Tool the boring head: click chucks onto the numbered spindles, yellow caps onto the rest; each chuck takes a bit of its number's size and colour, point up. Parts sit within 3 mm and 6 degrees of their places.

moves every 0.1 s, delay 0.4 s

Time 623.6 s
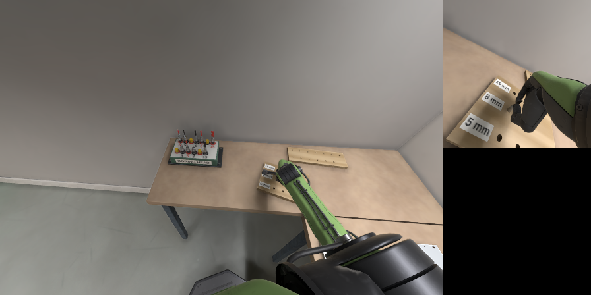C549 R571673358504600507542492591000t518536606i519553608m507544571r490540563e584624262 E483549

R483451506m500501498
R474458509499496500500
R465469511499488500500
R460481513500483500500
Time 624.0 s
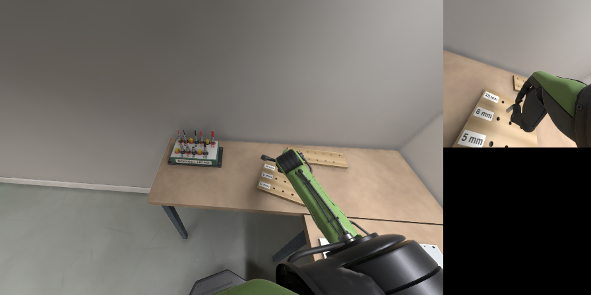C549 R569650359504600507555492583000t518536606i519553608m507544567r490541559e586622268 E483549

R458490514500482500500
R458496514500481500500
R456500515500481500500
R454501515500481500500
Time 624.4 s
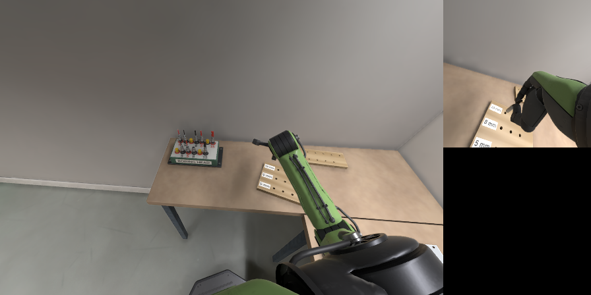C549 R556639363504600507543492590000t518536606i519553608m507545566r490541559e576624277 E483549

R451500515500482501500
R450500516500482501500
R449500517501482501500
R448500516501483501500
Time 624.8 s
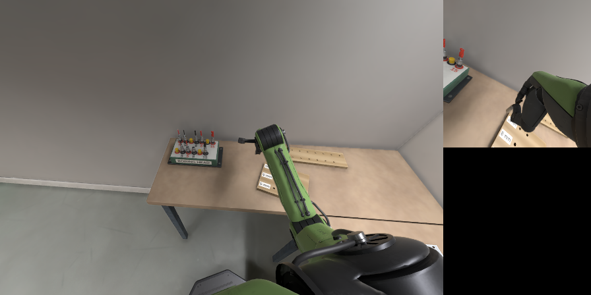C549 R538638369502600507516493598000t518536606i519553608m507545566r490541559e560627282 E483549

R448500516500484500500
R448500516500485500500
R448500516500486500500
R449500516500486500500
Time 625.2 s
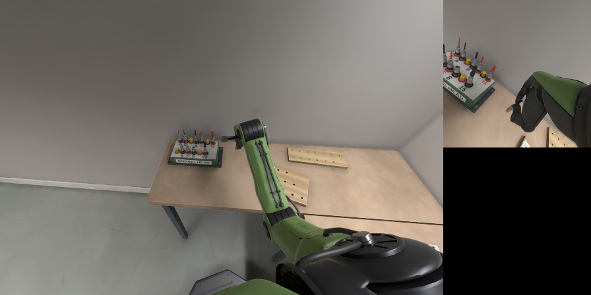C549 R516638377499600508490492599000t518536606i519553608m507545566r490541559e542626288 E483549

R449500516501487500500
R449500516501488501500
R449500515500489501500
R457499513500491501500
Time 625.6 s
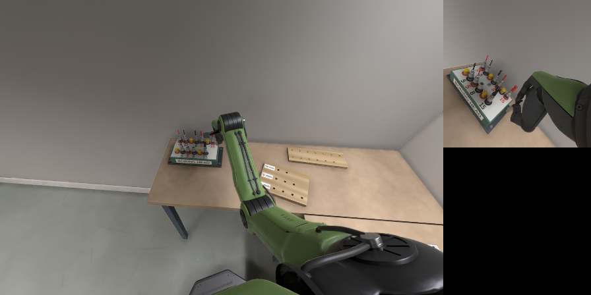C549 R494638384498600507468493595000t518536606i519553608m507545566r490541559e527619294 E483549

R469499509500494501500
R483500505
R493500502501499501500
hold
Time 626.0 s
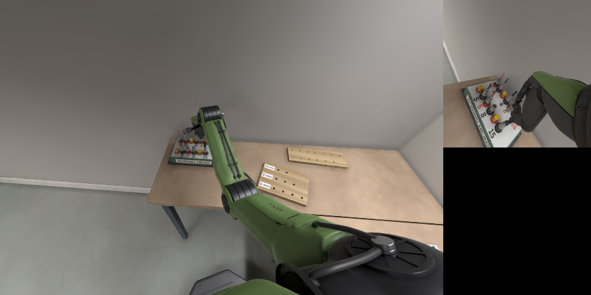C549 R474638390497600506453493588000t518536606i519553608m507545566r490541559e515609301 E483549

hold
R502506500500501501500
R503514501500502502500
R503524500501503502500
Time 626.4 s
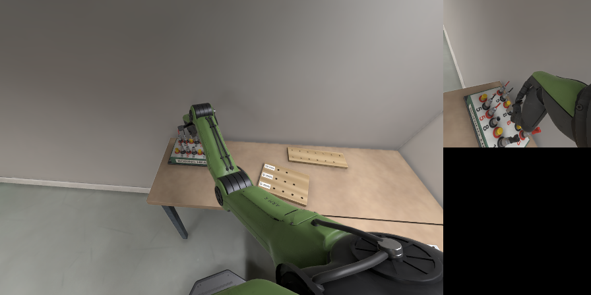C549 R469638392496600507451492587000t518536606i519553608m507545566r490541559e513607303 E483549

R502530500501503503500
R501527499501503502500
R500518500
R500509500
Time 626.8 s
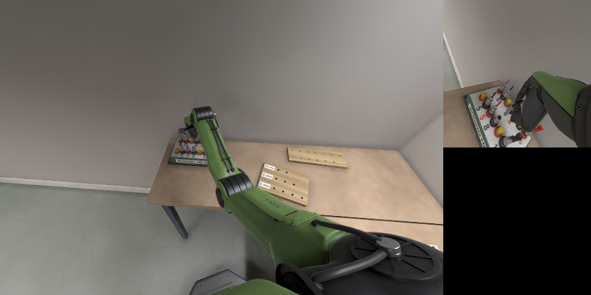C549 R470644392494600508453491588000t518536606i519553608m507545566r490541559e514609301 E483549

hold
hold
hold
R499502500501497498500
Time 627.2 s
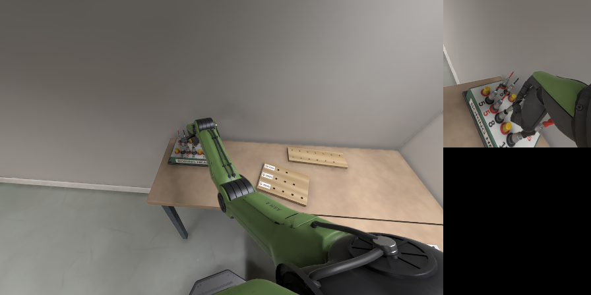C549 R470652392493599509456489589000t518536606i519553608m507545566r490541559e515611300 E483549

R498504500502495497500
R498506500
R499506500500499499500
R500503500
hold
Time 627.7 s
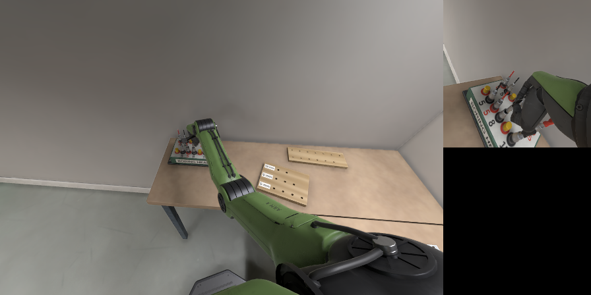C549 R470653392495599510453489587000t518536606i519553608m507545566r490541559e514610300 E483549

hold
hold
R500503500
R500506500
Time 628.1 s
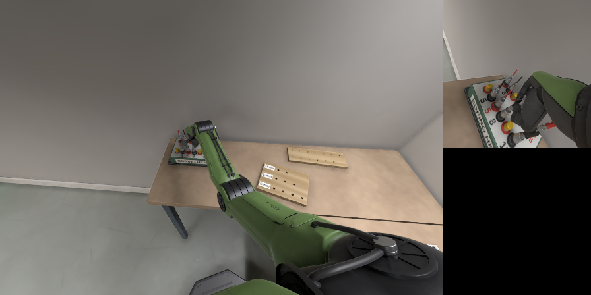C549 R469655392496599510452489587000t518536606i519553608m507545566r490541559e514610300 E483549

R500507500
R500506500
hold
hold
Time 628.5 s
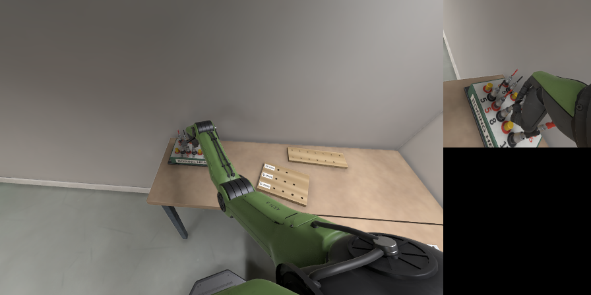C549 R469656392496599510452489587000t518536606i519553608m507545566r490541559e514610300 E483549

hold
Rt501502499i500498499
Rt500500499i500499500
Rt500498500i500502500
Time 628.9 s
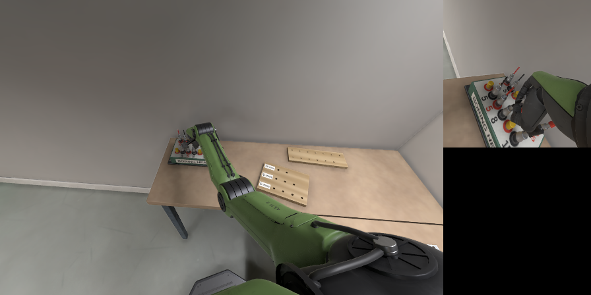C549 R469658392496599510452489587000t518536606i519553608m507545566r490541559e514610300 E483549

Rt500497501i500503500
Rt500496500i500504499
Rt500493501i499510499m500500502r500500502
Rt499492499i498513500m500499505r500499504
Rt499494500m499500506r500499505
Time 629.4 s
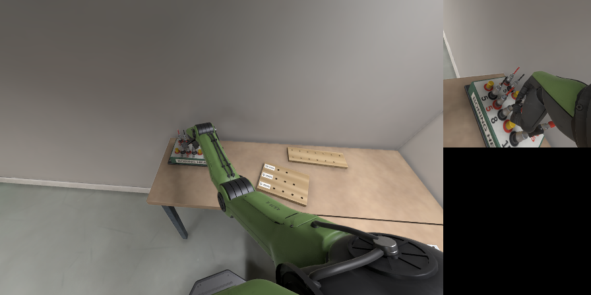C549 R469658392496599510452489587000t518534606i519554608m507545566r490541559e514610300 E483549

Rm499499505r500499505
Rm500500504
R500497500
R500491500r500500501
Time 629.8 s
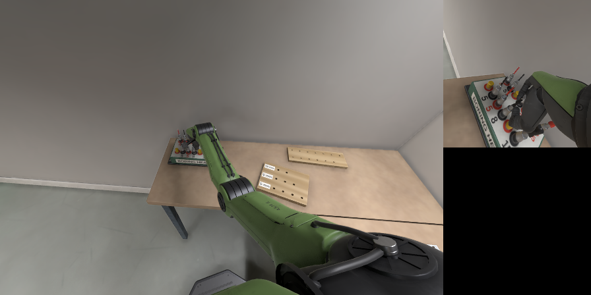C549 R469658392496599510452489587015t517525606i517567608m507544570r490541562e514610300 E483549

R500480499
R500467499
R506463499
R516465498499503500500
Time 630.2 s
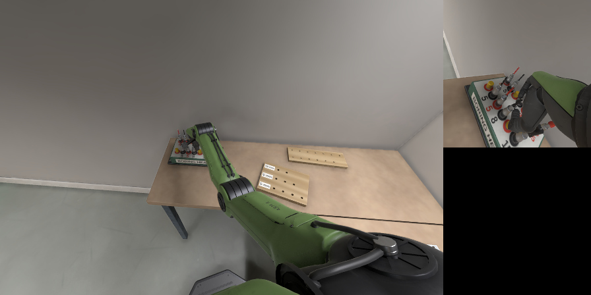C549 R470656392496599510452489587017t517525606i517569608m507544574r490540566e514610300 E483549

R530476495499506500500
R542488493499509500500
R549497491498511500500
R550500491498512500500
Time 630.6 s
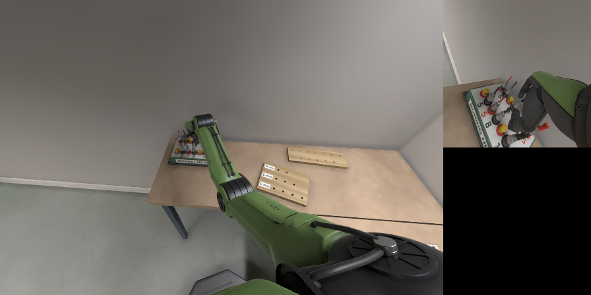C549 R471643392496599510452489587017t517525606i517569608m507544574r490540566e515611300 E483549

R542500493498511500500
R530500495499508500500
R517500498499505500500
R508501499
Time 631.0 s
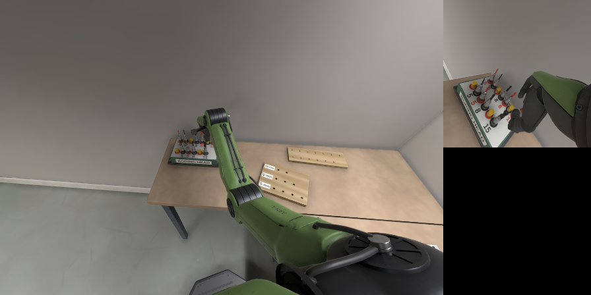C549 R489638388497600509465491593017t517525606i517569608m507544574r490540566e525617297 E483549

hold
hold
hold
hold
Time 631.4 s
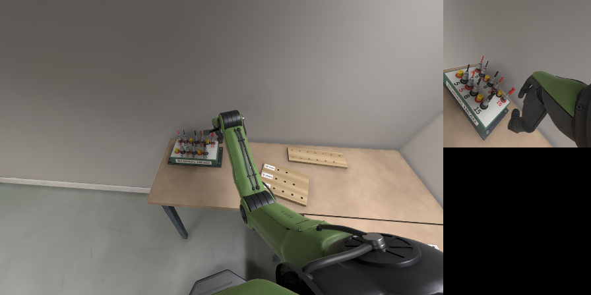C549 R500639386498600508476492597017t517525606i517569608m507544574r490540566e531620295 E483549

hold
hold
hold
hold
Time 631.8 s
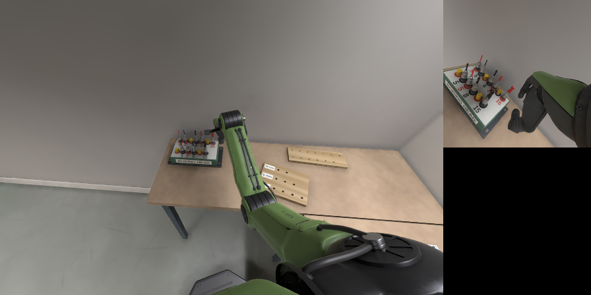C549 R501639386498600507476492597017t517525606i517569608m507544574r490540566e531620295 E483549

hold
hold
hold
hold
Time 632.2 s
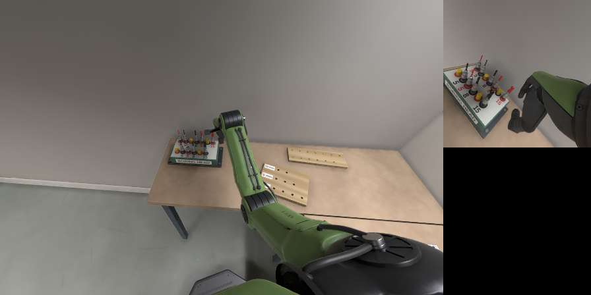C549 R501639386498600507476492597017t517525606i517569608m507544574r490540566e531620295 E483549

done
